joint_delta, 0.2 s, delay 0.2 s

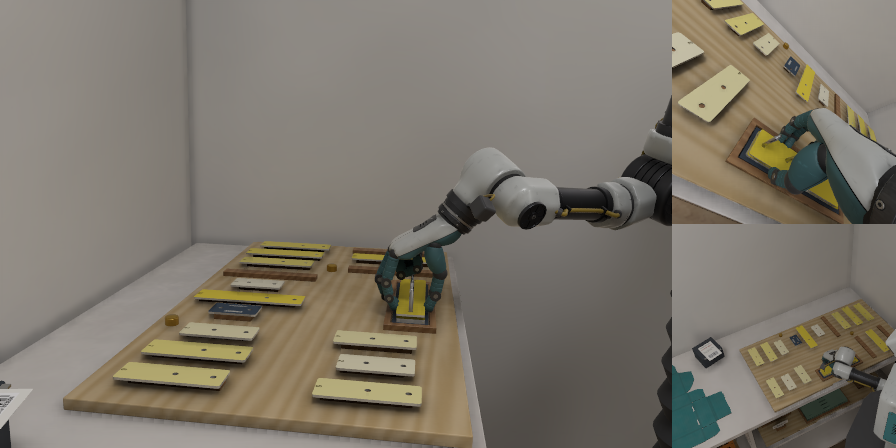R joints -6 13 102 -12 -66 41, 403 -363 40, 0 -4 -100, 83 -56 2, 37, tips 16 20 124, 23 72 125, 7 72 125, -10 43 56, -22 42 51. Torso joints 443. Base. Camera 913 397 341, -44 -88 -20, -90 44 2

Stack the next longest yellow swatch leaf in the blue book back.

R500500500500500500512t500493500i501507500m500507500r500499502l500499502 B500500500
